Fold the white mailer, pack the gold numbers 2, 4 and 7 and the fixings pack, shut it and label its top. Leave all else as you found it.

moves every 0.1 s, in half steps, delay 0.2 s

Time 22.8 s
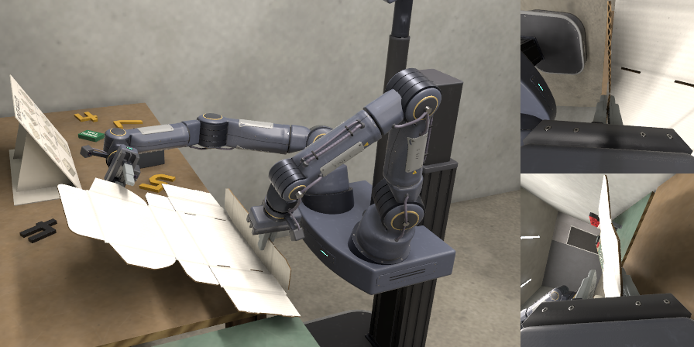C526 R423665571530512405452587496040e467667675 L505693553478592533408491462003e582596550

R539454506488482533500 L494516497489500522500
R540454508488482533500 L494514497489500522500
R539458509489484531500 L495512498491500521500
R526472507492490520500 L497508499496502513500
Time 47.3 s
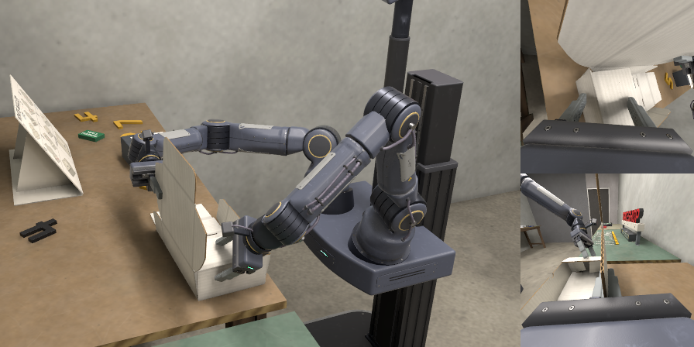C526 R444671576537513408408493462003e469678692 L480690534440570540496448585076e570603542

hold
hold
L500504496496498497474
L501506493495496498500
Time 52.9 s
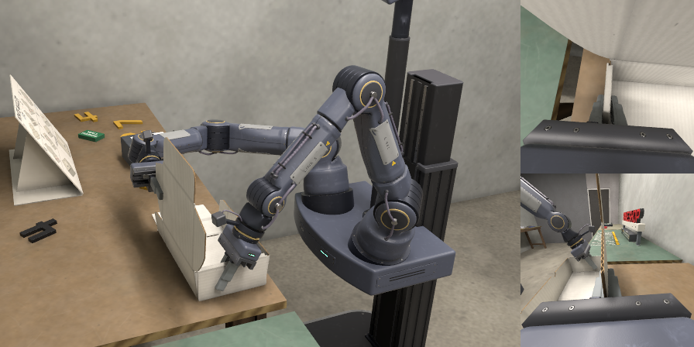C526 R445671576537512408408494462003e469678692 L480703528455587479460502591012e556599568

L501502502
L498502505495498498500
L498504505492496497500
L497506506492496497500
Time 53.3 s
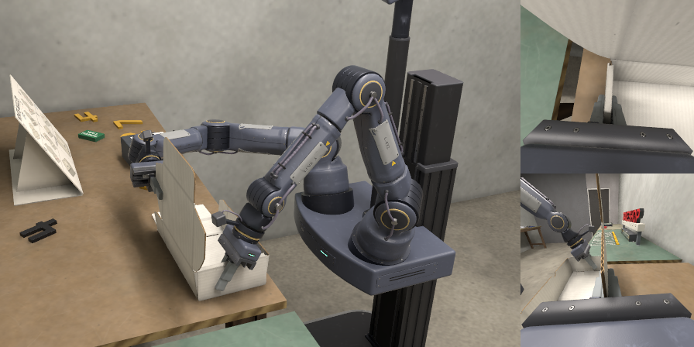C526 R444671576537512408408494462003e469678692 L479703528455587478460502592010e556599569

L498506505494496497500
L499504507494496497500
L500502504
L500502504
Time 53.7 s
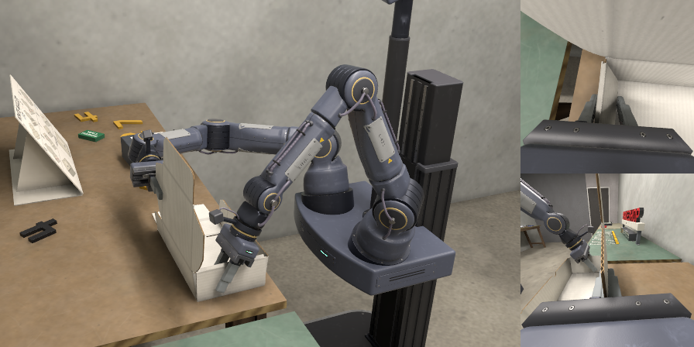C526 R444671576537513408408494462003e469677692 L479704529457586473458507590035e553600575

hold
hold
L502502499500500500490
L503502496500500500490
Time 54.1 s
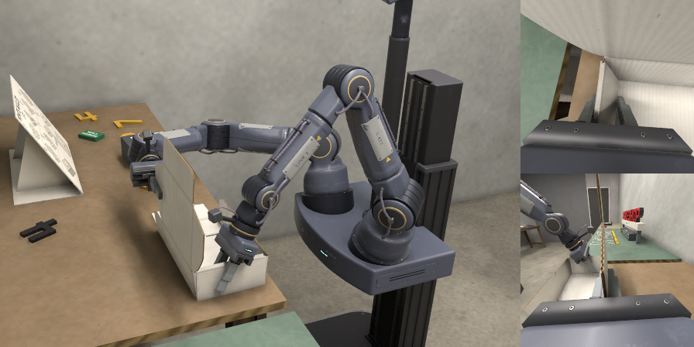C526 R444671576537513408408494462003e469677692 L478704530458586472457509590036e552600577

L503500494500500500490
L505500493
L505498493503502501490
L503498494504502503490
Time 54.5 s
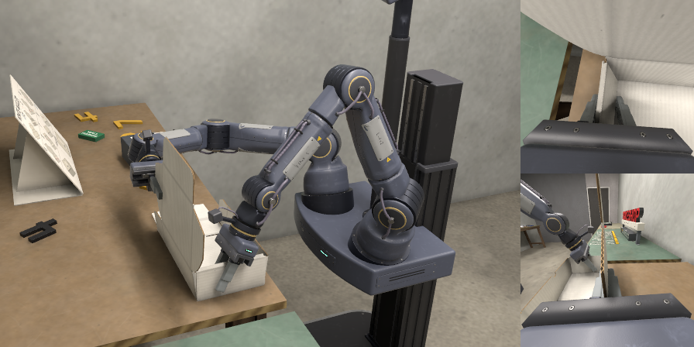C526 R444671576537513408408494462003e469677692 L479704529458586472457509590031e552600577

L503496494506502503490
L504496495504502503491
L504496495503502501492
L504500498500502500494
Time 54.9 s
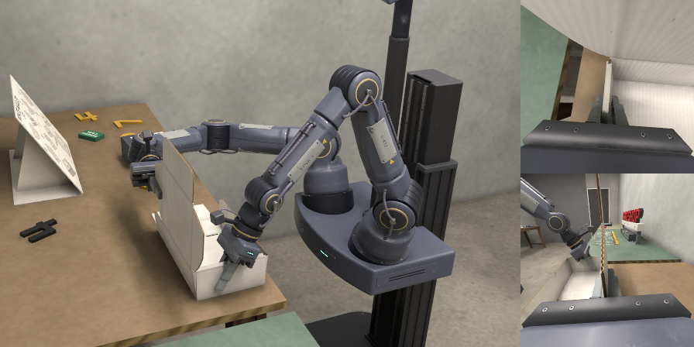C526 R444671576537512408408494462003e469678692 L479703528456587477459503591013e555599571

L502500499497500499495
L502500499497498499495
hold
hold
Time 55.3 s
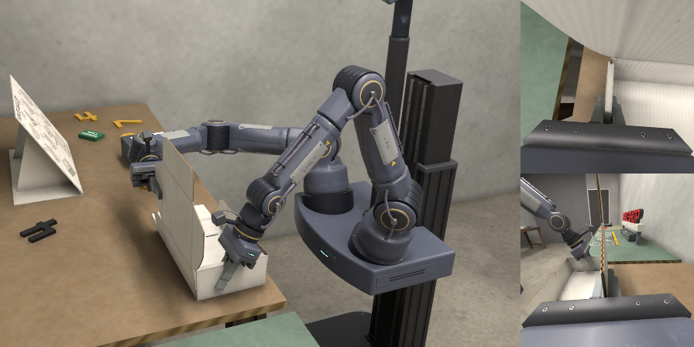C526 R444671576537512408408494462003e469678692 L479702528455587478460502592009e556599568

hold
hold
R503506501504500503507 L503508501500500500507
R505506502 L503514501503502501500
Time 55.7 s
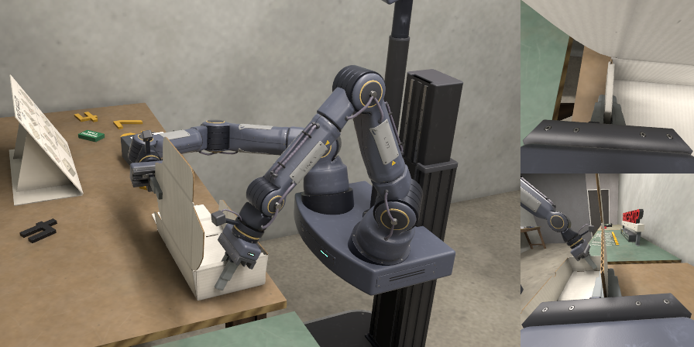C526 R444671576537512408408494462003e469678692 L479702528455587478460502592008e556599569

R507504505 L503516501
R509504509 L503514501500502500500
R513504507 L503516501
R515504508 L503516501
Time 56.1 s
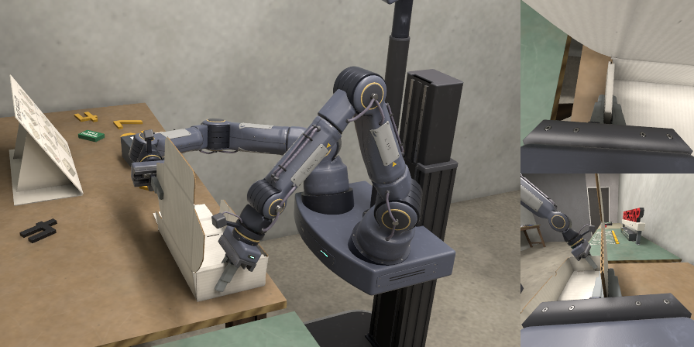C526 R445671577537513408408493462003e469677692 L479704528454587480461501592009e556599566

R514504506 L503518501500500500500
R513504504 L503520501
L503524501
L503526501
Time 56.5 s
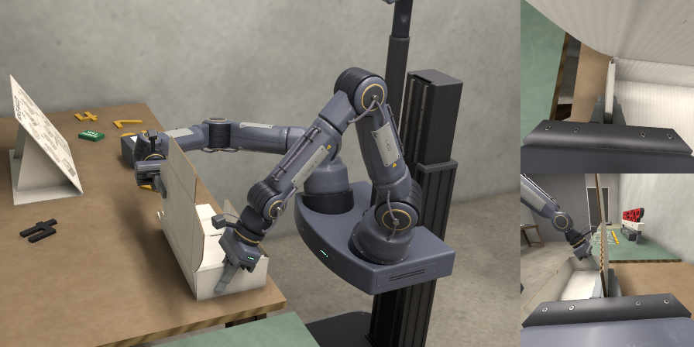C526 R447672578536513408407493463003e470677695 L479704528454587481462500593009e556599565

L502530499
L502532499
R506502499 L502532499
hold
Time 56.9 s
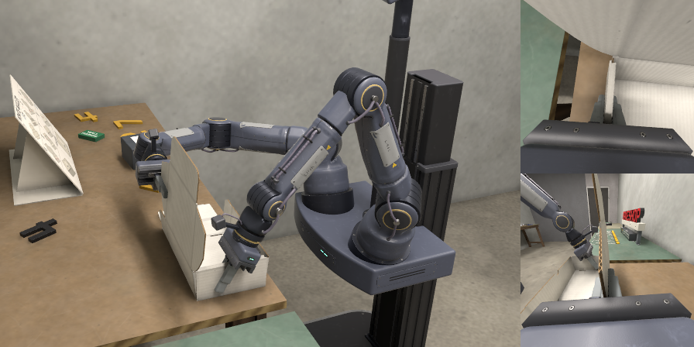C526 R447672578536513408407492463003e470678696 L479705528454587482462500593010e556600565

hold
hold
hold
hold
